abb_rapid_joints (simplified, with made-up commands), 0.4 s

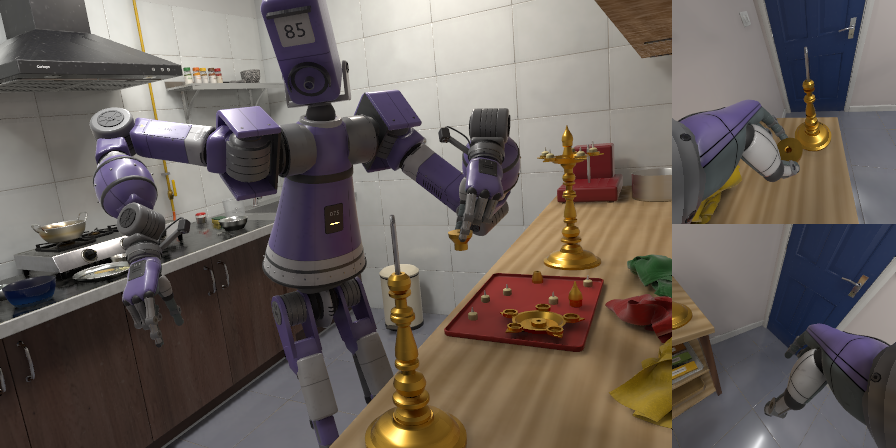R joints 78 134 -105 136 35 -19 80, 202 -456 172, 14 21 -97, 82 -57 0, 52, tips 15 1 124, 15 93 125, 7 43 75, -10 40 66. L joints 59 20 -22 112 57 -99 21, 460 39 283, -19 -28 -94, -83 56 0, 22, tips 18 -21 124, 19 -72 126, 6 -45 63, -10 -43 56. Torso joints 502. Base. Camera 1151 -591 505, -86 46 -19, 49 86 -12
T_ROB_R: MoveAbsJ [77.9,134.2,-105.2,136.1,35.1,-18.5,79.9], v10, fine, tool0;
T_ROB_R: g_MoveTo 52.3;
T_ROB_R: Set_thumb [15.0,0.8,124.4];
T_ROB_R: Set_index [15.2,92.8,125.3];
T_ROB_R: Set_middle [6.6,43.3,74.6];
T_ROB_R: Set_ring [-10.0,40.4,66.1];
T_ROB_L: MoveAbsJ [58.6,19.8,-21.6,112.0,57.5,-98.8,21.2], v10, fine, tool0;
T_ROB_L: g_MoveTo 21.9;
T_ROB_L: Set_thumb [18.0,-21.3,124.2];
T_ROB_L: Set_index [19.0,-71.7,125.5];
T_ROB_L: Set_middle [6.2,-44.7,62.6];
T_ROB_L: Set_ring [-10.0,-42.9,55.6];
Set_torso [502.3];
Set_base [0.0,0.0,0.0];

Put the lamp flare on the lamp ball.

T_ROB_R: MoveAbsJ [77.8,134.4,-105.1,136.2,35.1,-18.4,79.9], v10, fine, tool0;
T_ROB_R: g_MoveTo 52.0;
T_ROB_R: Set_thumb [14.9,1.3,125.2];
T_ROB_R: Set_index [14.9,92.9,125.5];
T_ROB_R: Set_middle [6.6,43.3,74.7];
T_ROB_R: Set_ring [-10.0,40.4,66.2];
T_ROB_L: MoveAbsJ [75.8,12.4,-32.9,95.6,57.6,-93.7,25.6], v300, fine, tool0;
T_ROB_L: g_MoveTo 7.0;
T_ROB_L: Set_thumb [22.6,-57.5,111.1];
T_ROB_L: Set_index [20.2,-36.9,112.0];
T_ROB_L: Set_middle [6.1,-45.0,63.3];
T_ROB_L: Set_ring [-9.9,-42.9,55.6];
Set_base [-0.1,0.1,0.0];
